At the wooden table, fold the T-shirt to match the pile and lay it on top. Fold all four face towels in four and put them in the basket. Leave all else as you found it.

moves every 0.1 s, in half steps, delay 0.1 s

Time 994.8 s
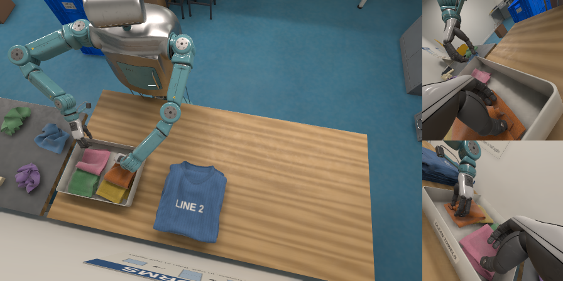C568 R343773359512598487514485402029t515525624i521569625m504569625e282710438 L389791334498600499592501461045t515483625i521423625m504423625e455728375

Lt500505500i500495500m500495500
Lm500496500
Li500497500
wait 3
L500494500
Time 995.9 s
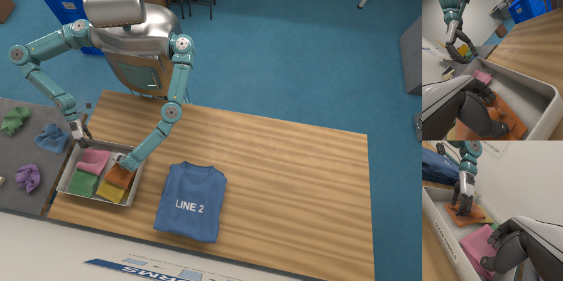C568 R343773359512598487514485402029t515525624i521569625m504569625e282710438 L389788334498600499592501461053t515488625i521419625m504419625e456727375

L500474502e510482490
L500478500e507484493
L502484500
L500494500
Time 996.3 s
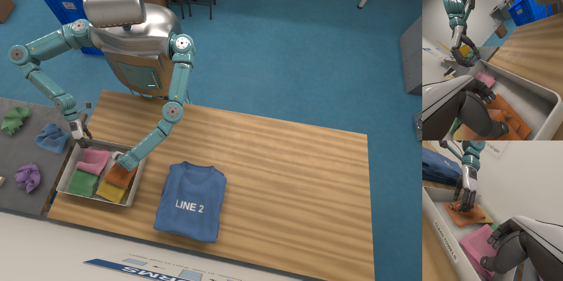C568 R343773359512598487514485402029t515525624i521569625m504569625e282710438 L389783334498600499592501461053t515488625i521419625m504419625e458724373

hold
hold
hold
L500504502t500499500
L500508502
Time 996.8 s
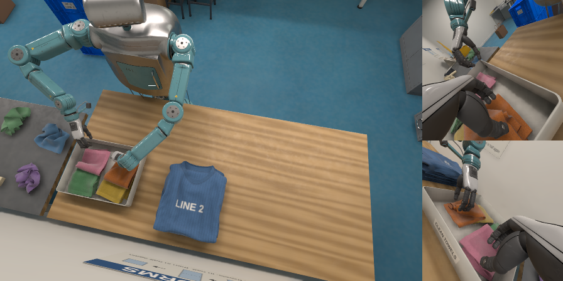C568 R343773359512598487514485402029t515525624i521569625m504569625e282710438 L389783334498600499592501461053t515488625i521419625m504419625e458724373

L502512502500498500500t500495499i500503500m500502500
L502516500500496500500t500498500i500502500
L502518500500494500500t500496500i500503500
L500518502t500491499i500506499m500504499
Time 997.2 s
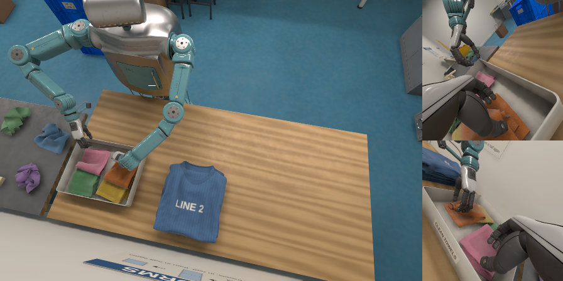C568 R343773359512598487514485402029t515525624i521569625m504569625e282710438 L389785335498600499593501462049t515485624i521421625m504420625e459725374

L502516502500496500500t500498500i500502500m500501500
L502514500t500501500m500501500
L502510500500498500500
L500508502500498500500t500503500i500499500
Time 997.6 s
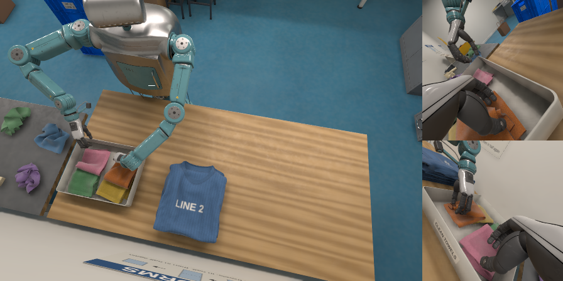C568 R343773359512598487514485402029t515525624i521569625m504569625e282710438 L390789335498600499594501465043t515481624i521424625m504422625e459727374

hold
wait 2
Lt500499500
Lt500494500i500504500m500502500
Lt500498500i500502500
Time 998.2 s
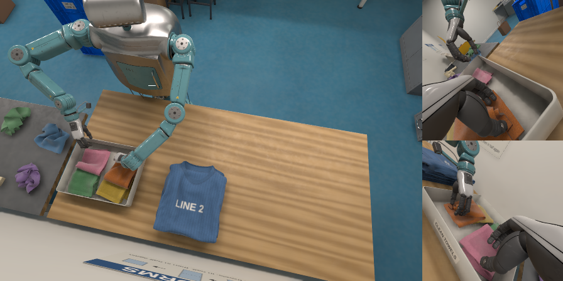C568 R343773359512598487514485402029t515525624i521569625m504569625e282710438 L390790335498600499594501466046t515484624i521423625m504422625e460728374

Lt500496500i500503500
Lt501489498i500507499m500504499
Lt500499500i500501500m500501500
Lt500495499i500504500m500503500
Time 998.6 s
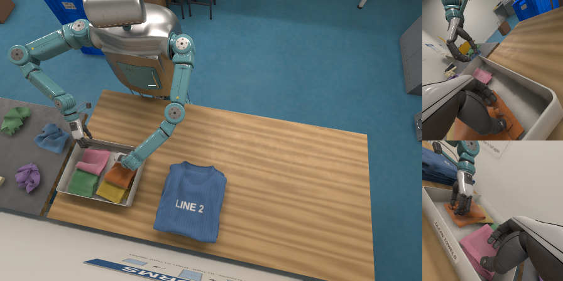C568 R343773359512598487514485402029t515525624i521569625m504569625e282710438 L390790335498600499594501466037t515478624i521427625m504425625e460728374

Lt499503501i500500501m500501501
Lt500499500i500501500m500501500
Lt500491499i500506499m500503500
Lt500498500i500503500m500505500
hold
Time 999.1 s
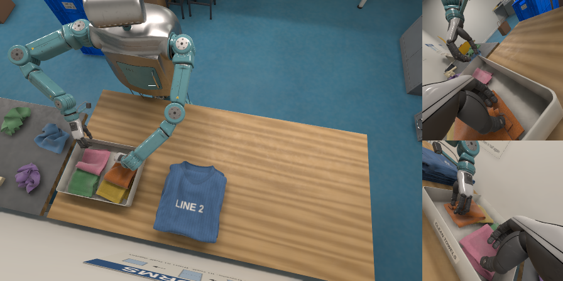C568 R343773359512598487514485402029t515525624i521569625m504569625e282710438 L390790335498600499594501466030t515474624i521430625m504427625e460728374

Lt500500501i500501500m500501500
Lt501491498i500506498m500502499
Lt501483495i499511497m500504498
Lt501488497i500508499m500504499
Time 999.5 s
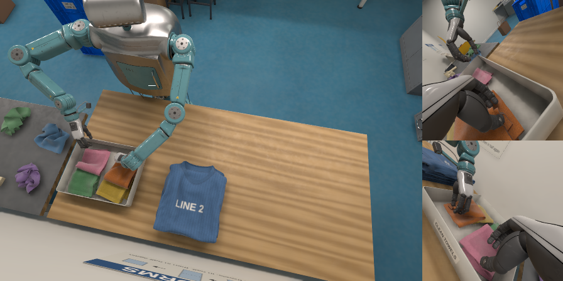C568 R343773359512598487514485402029t515525624i521569625m504569625e282710438 L390790335498600499594501466023t515471624i521434625m504431625e460728374

Lt501489496i500507498m500504499
Lt501490497i500509497m500504499
Lt500491497m500504499
Li499506499
